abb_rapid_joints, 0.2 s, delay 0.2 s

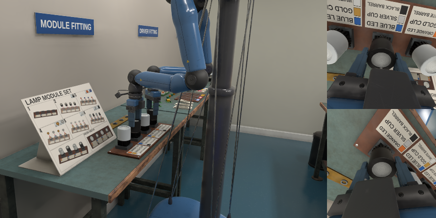R joints -38 -19 112 0 -93 168, 262 -70 894, 0 0 -100, -77 63 0, 59. L joints -16 -25 116 0 -91 -168, 271 162 895, 0 0 -100, 7 100 0, 58. Torso joints 830. Base. Camera -236 1381 1314, 28 -93 -25, -95 -30 4
T_ROB_R: MoveAbsJ [-38.5,-19.4,112.1,0.1,-92.8,167.9], vmax, fine, tool0;
T_ROB_R: g_MoveTo 59.3;
T_ROB_L: MoveAbsJ [-15.7,-24.9,116.0,0.0,-91.2,-168.3], vmax, fine, tool0;
T_ROB_L: g_MoveTo 58.3;
Set_torso [829.8];
Set_base [0.0,0.0,0.0];

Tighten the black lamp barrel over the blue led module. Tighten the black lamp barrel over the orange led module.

T_ROB_R: MoveAbsJ [-38.6,-19.5,111.8,0.1,-92.3,170.6], vmax, fine, tool0;
T_ROB_R: g_MoveTo 69.5;
T_ROB_L: MoveAbsJ [-15.6,-25.3,115.8,0.2,-90.2,-171.0], vmax, fine, tool0;
T_ROB_L: g_MoveTo 69.3;
Set_base [0.0,0.1,0.0];
